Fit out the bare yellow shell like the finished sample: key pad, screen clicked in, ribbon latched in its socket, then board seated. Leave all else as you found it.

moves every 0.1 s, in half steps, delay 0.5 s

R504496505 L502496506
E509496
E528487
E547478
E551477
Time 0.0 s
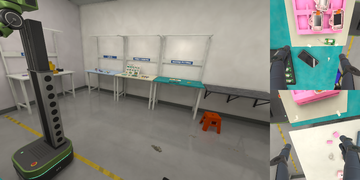C518 R111603407500600500453500412126t500425646i512574647m488574647e150517458 L236605340500600500547500588126t500575645i512426647m488426647e261517399

E536484
R502498503
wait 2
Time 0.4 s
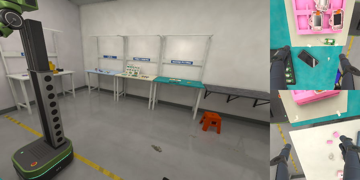C518 R111603407500600500453500412126t500425646i512574647m488574647e150517458 L236605340500600500547500588126t500575645i512426647m488426647e261517399

hold
hold
hold
hold
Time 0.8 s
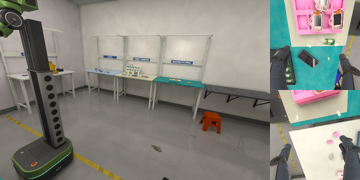C518 R111603407500600500453500412126t500425646i512574647m488574647e150517458 L236605340500600500547500588126t500575645i512426647m488426647e261517399

B500501502
B500503507
B500504511
B500506515
B500508520
B500510524
B500511528
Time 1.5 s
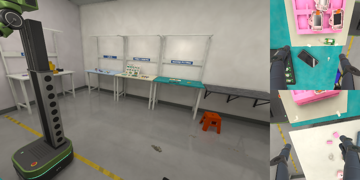C518 R111603406500600500454500411126t500425646i512574647m488574647e150517458 L237605340500600500546500589126t500575645i512426647m488426647e261517399

B499513532
B499515536
B499516540
B500517544
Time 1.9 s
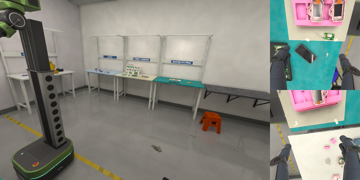C518 R121603396500600500459500409126t500425646i512574647m488574647e157517450 L251605338500600500541500591126t500575645i512426647m488426647e271517398

B499519548
B499521552
B499522555
B499523558
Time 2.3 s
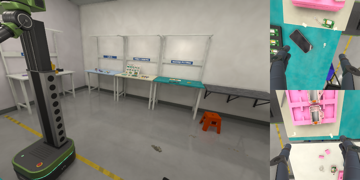C518 R137603382500600500468500405126t500425646i512574647m488574647e166517441 L271605337500600500532500595126t500575645i512426647m488426647e284517398

B498524561
L503496506 B498525564
B499527567
B499528570
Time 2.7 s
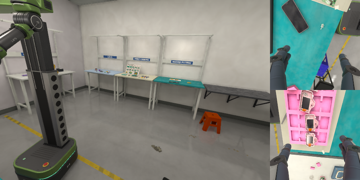C518 R170603361500600500485500401126t500425646i512574647m488574647e191517422 L310605339500600500515500599126t500575645i512426647m488426647e315517402

B498529572
B497530575
B498530577
B498531579
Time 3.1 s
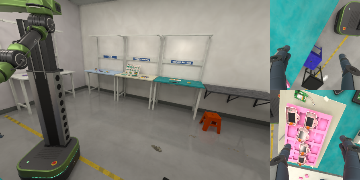C518 R211603344500600500504500400126t500425646i512574647m488574647e219517407 L353605349500600500496500600126t500575645i512426647m488426647e345516412

B498532580
B497533581
B497533583
B497533584
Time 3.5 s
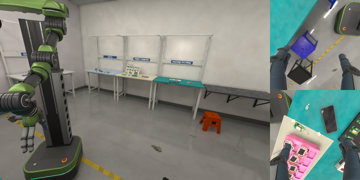C518 R262603334500600500527500404126t500425646i512574647m488574647e256517398 L399605372500600500473500596126t500575645i512426647m488426647e377516431

B498533585
B497534586
B497534586
B497534586
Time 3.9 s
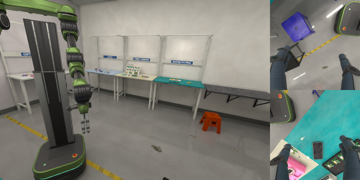C518 R319603337500600500550501413126t500425646i512574647m488574647e297517398 L442605408500600500450500587126t500575645i512426647m488426647e406516460

B498534586
B497534586
B497534585
B497534585
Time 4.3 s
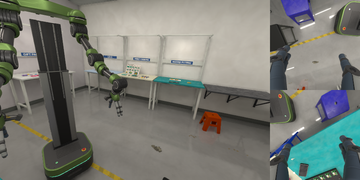C518 R376603356500600500571501430126t500425646i512574647m488574647e338517408 L476605456500600500429500570126t500575645i512426647m488426647e428517497

R493494504 B498533584
B498533582
B498532581
B497532580
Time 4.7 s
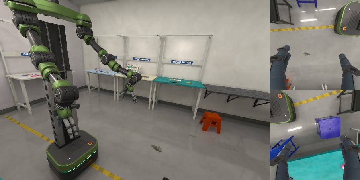C518 R426603389500600500587501451126t500425646i512574647m488574647e376517430 L497605512500600500413500549126t500575645i512426647m488426647e439517538

B497531578
B498530575
B498529573
B498528572
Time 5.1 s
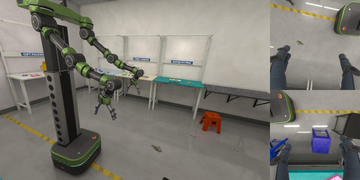C518 R465603432500600500597500474126t500425646i512574647m488574647e406517459 L502605569500600500403500526126t500575645i512426647m488426647e439516580

B498527569
B499526566
B499525563
B499524560
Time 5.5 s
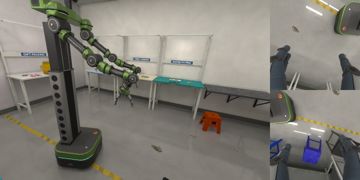C518 R489603479500600500600500497126t500425646i512574647m488574647e426517491 L494605621500600500400500503126t500575645i512426647m488426647e430516617

B498523556
B499521553
B499519550
B499518547
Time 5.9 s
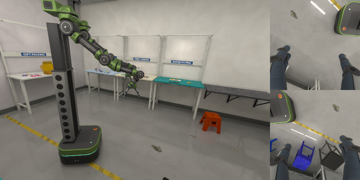C518 R502603524500600500598500518126t500425646i512574647m488574647e437517523 L477605664500600500402500482126t500575645i512426647m488426647e416516647

B499517542
B500516538
L495496496 B500514534
B500512531
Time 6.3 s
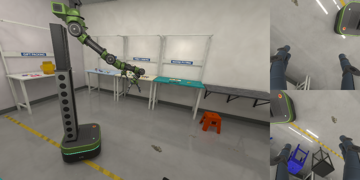C518 R504603561500600500594500534126t500425646i512574647m488574647e441517550 L457605695500600500406500466126t500575645i512426647m488426647e399516668

B500510527
B500509522
B499507517
B499505513
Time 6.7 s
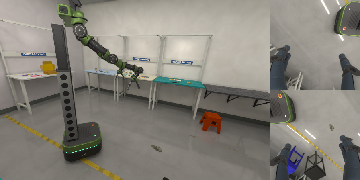C518 R503603589500600500589500545126t500425646i512574647m488574647e441517570 L439605716500600500411500455126t500575645i512426647m488426647e386516682

B500504510
hold
hold
hold
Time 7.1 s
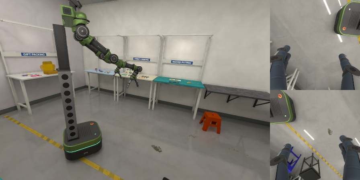C518 R500603604500600500586500551126t500425646i512574647m488574647e440517581 L428605727500600500414500449126t500575645i512426647m488426647e377516690

hold
hold
hold
hold
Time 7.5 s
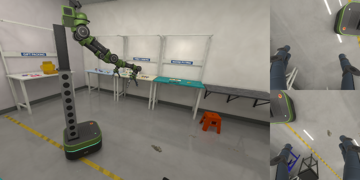C518 R499603608500600500585500553126t500425646i512574647m488574647e440517584 L425605729500600500415500447126t500575645i512426647m488426647e374516691

hold
B502499500
B504498501
B507497502
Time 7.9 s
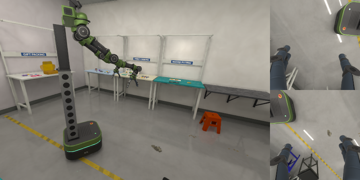C518 R499603608500600500585500553126t500425646i512574647m488574647e440517584 L425605729500600500415500447126t500575645i512426647m488426647e374516691

B510495502
B514494503
B517492504
B519491505
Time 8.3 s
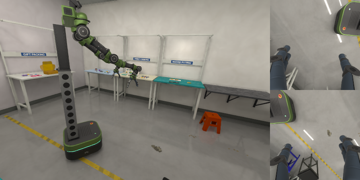C518 R500603608500600500585500553126t500425646i512574647m488574647e440517584 L425605729500600500415500447126t500575645i512426647m488426647e375516691

B522490505
B525489505
B527487506
B529486507
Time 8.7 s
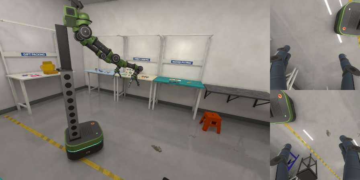C518 R506603611500600500584500554126t500425646i512574647m488574647e447517586 L430605731500600500416500446126t500575645i512426647m488426647e381516693

B532485508
B535484508
B537483508
B539482509
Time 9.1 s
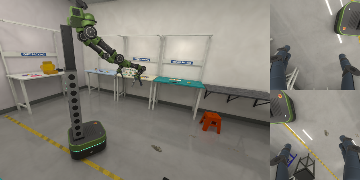C518 R516603614500600500584500555126t500425646i512574647m488574647e455517589 L438605734500600500416500445126t500575645i512426647m488426647e388516695

B541481510
B543480510
B545480510
B546479510
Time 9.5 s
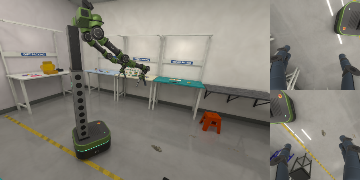C518 R533603622500600500582500557126t500425646i512574647m488574647e475517595 L453605739500600500418500443126t500575645i512426647m488426647e405516699

B548478511
B549478511
B550477511
B551477512
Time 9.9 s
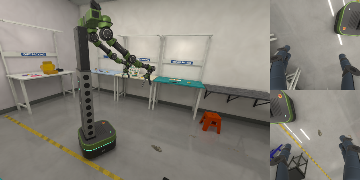C518 R553603631500600500580500559126t500425646i512574647m488574647e495517602 L469605745500600500420500441126t500575645i512426647m488426647e422516704

B552476512
B553476512
B553476512
B553476512
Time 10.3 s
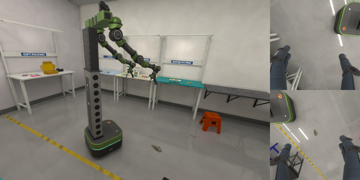C518 R575603642500600500578500562126t500425646i512574647m488574647e518517611 L487605753500600500422500438126t500575645i512426647m488426647e441516710

B553475512
B554476513
B554476513
B553476512
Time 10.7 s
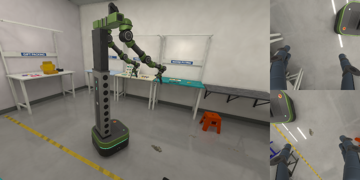C518 R598603654500600500576500565126t500425646i512574647m488574647e543517622 L506605763500600500424500435126t500575645i512426647m488426647e462516718

B552476512
B551477512
B550477511
B549477511
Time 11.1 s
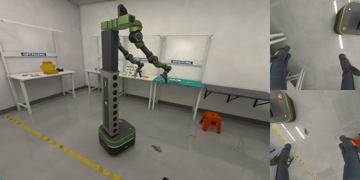C518 R618603666500600500574500568126t500425646i512574647m488574647e561517630 L523605772500600500426500432126t500575645i512426647m488426647e478516724

B548478511
B547478511
B546479510
B544480510
